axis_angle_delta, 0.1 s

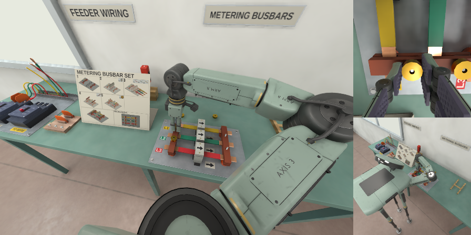R 600 93 78, 0 0 -100, -100 1 0, 26. Base. Head 12 45. Camera 236 17 503, 69 15 -71, 21 -98 0

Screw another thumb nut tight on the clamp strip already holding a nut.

position: 0.0 0.0 0.0; rotation: -0.07 0.03 1.00 0.1; gripper: 4.1
